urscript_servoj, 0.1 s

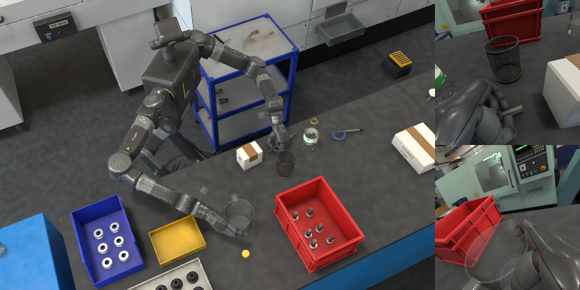R joints 101 94 -112 91 -66 16 -138, 497 -537 103, 59 61 -53, 72 -69 0, 96, tips 14 -21 118, 21 129 107, 4 120 117, -13 115 117, -28 101 104. L joints 64 13 -66 78 63 -57 35, 525 -104 2, -21 -36 -91, -87 50 0, 3, tips 18 -33 106, 18 -59 108, 6 -44 72, -10 -40 64, -21 -39 58. Torso joints 382. Camera 752 -1236 1641, -24 53 -81, 93 36 -5
servoj([1.7544, 1.6466, -1.9474, 1.5926, -1.1513, 0.2724, -2.4088]) # right
rq_move(0) # right
set_thumb([0.014, -0.021, 0.118]) # right
set_index([0.021, 0.129, 0.107]) # right
set_middle([0.004, 0.120, 0.117]) # right
set_ring([-0.013, 0.115, 0.117]) # right
set_little([-0.028, 0.101, 0.104]) # right
servoj([1.1182, 0.2194, -1.1567, 1.3614, 1.0913, -0.9892, 0.6192]) # left
rq_move(246) # left
set_thumb([0.018, -0.033, 0.106]) # left
set_index([0.018, -0.059, 0.108]) # left
set_middle([0.006, -0.044, 0.072]) # left
set_ring([-0.010, -0.040, 0.064]) # left
set_little([-0.021, -0.039, 0.058]) # left
set_torso([0.382])

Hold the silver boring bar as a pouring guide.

servoj([1.7544, 1.6455, -1.9468, 1.5915, -1.1522, 0.2736, -2.4073]) # right
set_thumb([0.015, -0.013, 0.121]) # right
set_index([0.021, 0.125, 0.110]) # right
set_middle([0.004, 0.117, 0.118]) # right
set_ring([-0.013, 0.120, 0.114]) # right
set_little([-0.028, 0.115, 0.094]) # right
rq_move(255) # left
set_thumb([0.018, -0.038, 0.104]) # left
set_index([0.019, -0.054, 0.106]) # left
set_middle([0.006, -0.044, 0.070]) # left
set_ring([-0.010, -0.041, 0.063]) # left
set_little([-0.021, -0.039, 0.056]) # left
